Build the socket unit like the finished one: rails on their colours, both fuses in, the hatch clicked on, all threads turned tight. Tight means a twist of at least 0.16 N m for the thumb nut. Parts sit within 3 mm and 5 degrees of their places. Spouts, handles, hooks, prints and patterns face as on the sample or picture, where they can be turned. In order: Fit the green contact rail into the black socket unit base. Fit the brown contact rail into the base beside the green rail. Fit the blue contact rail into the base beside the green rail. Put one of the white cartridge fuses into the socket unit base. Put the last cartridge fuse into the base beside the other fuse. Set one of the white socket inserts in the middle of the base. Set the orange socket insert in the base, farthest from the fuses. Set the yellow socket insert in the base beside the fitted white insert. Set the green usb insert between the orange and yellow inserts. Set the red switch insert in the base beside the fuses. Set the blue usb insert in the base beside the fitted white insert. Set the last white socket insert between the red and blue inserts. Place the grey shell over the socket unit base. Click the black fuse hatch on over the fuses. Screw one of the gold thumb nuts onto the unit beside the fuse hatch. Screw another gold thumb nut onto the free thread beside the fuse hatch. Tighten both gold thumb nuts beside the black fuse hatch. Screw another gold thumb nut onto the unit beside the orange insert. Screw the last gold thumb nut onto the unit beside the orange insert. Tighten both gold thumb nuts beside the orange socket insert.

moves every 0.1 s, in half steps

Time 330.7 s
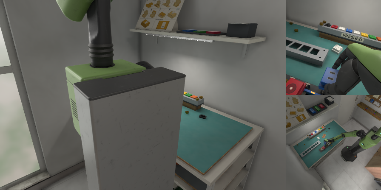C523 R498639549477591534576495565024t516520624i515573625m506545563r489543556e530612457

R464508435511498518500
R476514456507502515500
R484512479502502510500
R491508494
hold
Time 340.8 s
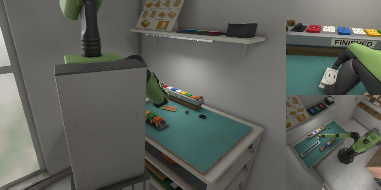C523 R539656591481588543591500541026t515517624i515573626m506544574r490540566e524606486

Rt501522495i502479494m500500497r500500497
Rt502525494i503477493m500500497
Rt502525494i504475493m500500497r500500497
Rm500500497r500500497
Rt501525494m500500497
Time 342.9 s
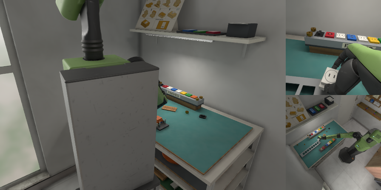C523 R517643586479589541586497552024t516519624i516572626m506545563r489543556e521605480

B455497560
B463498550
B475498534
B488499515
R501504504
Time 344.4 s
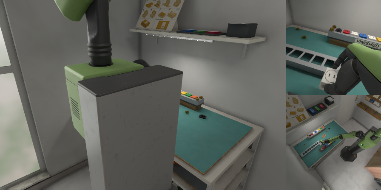C523 R494640573476590535575495565024t516519624i516572626m506545563r489543556e517606471

R471480430497494492500
R472490426505498503500
R475502431510502512500
R480512445511504518500
R485524462507504515500
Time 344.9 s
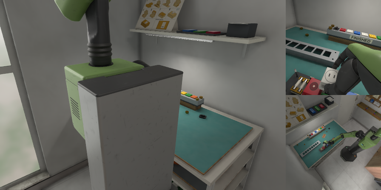C523 R487637554473588538574494567024t516519624i516572626m506545563r489543556e527612461

R490530477500504510500
R494522491
R497510496
hold
hold
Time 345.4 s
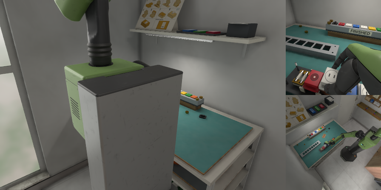C523 R486641551469587538576498565024t516519624i516572626m506545563r489543556e528614458

R498500500
R498502500498500500500
R498504498
R498506498
R500510500
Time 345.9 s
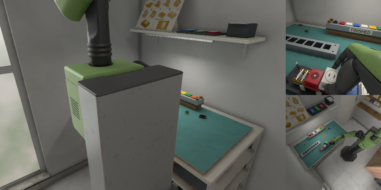C523 R486642550469587537576499565024t516519624i516572626m506545563r489543556e527614458

R500512500
R500512500498500500500
R500510500
R500510500500498500500
R500512500
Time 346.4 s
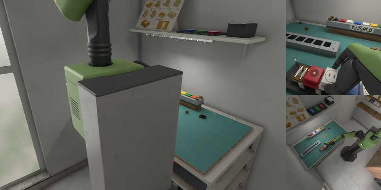C523 R486646550469588536575499566024t516519624i516572626m506545563r489543556e527615458

R500512500
R500510500
R500510500500500500500
R500512500
R500510500500500502500
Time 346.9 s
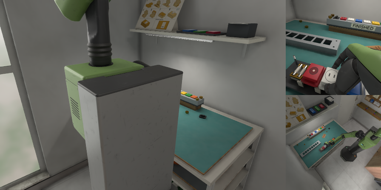C523 R486648551468588536575500566024t516520624i516573626m506545563r489543556e527615457

hold
hold
Rt502519496i502479494
Rt500507499i500492499
Rt500499500i500501500
Rt500498500i501502500
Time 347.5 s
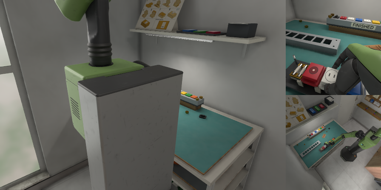C523 R486649551467587536575500566025t516519624i515574626m506545563r489543556e527616457

Rt500497500i501503500
Rt500496500i500503500
Rt499493500i499507500m500499505r500499504
Rm500500506r500499505
Rm500500506r501499505
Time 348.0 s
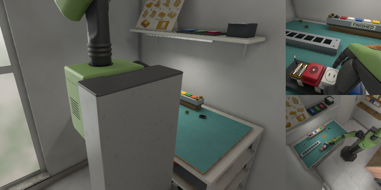C523 R486649551467587536575501566036t515512624i515581626m506544567r489542559e527616457

Rm500500506r501499505
Rm500499505r500499505
Rr500499504
Rm500500502
hold
hold
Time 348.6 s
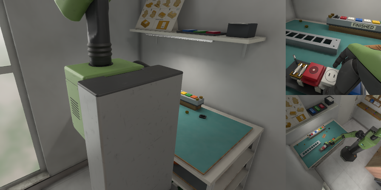C523 R486649551467587536575501566038t515511624i515583626m506544574r490540566e527616457

R500486498500500498500
R500474498502502498500
R498470500502502498500
R500474500
R500484500
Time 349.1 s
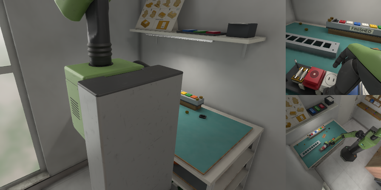C523 R486643550469588537576499566038t515511624i515583626m506544574r490540566e527614458

hold
R500498500500500500500
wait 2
Rt500498500i501503500m500500504
Rt500491501i503511501m499505523
Rt500483501i505518500m498528544
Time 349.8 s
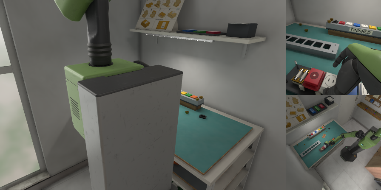C523 R486643551470588537576498565042t515508625i516587626m507544582r490540566e527614458

Rt500480499i506518498m497551544
Rt500486498i506511498m500554527
Rm503537507
Ri502503499m503517499
hold
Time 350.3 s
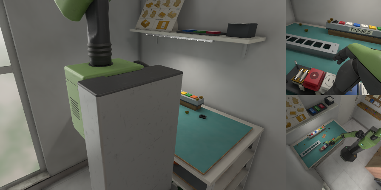C523 R486643551470588537576498565096t515488623i524605625m506604626r490540566e527614458

hold
Rm500501500 B506500500
B517500500
B530500500
B541500500
